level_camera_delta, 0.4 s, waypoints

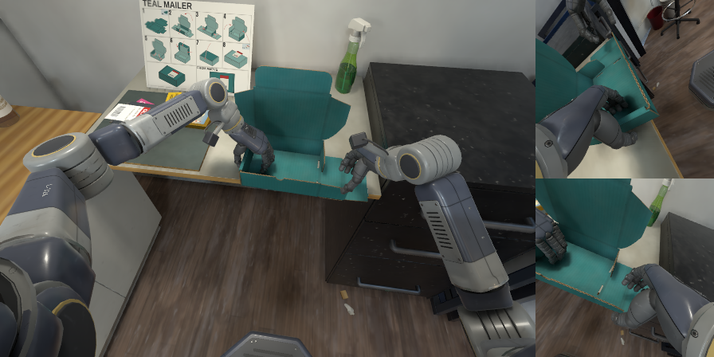R 193 499 391, -35 94 1, 19 6 98, 58, tips 15 10 124, 21 83 125, 4 83 125, -12 84 122, -26 83 111. L -47 554 481, -11 99 1, -99 -11 11, 52, tips 15 -13 124, 21 -80 126, 4 -80 125, -12 -81 121, -28 -83 109. Base. Head 8 52. Camera 1475, 0 79 62, 100 0 0

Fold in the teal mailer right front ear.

R493534512506500498501t500500500i500500500m500500500r500500500l499504498 L494513499500501504499t500499500i501501501m500500500r500500500l500501500 B500500500 E500500
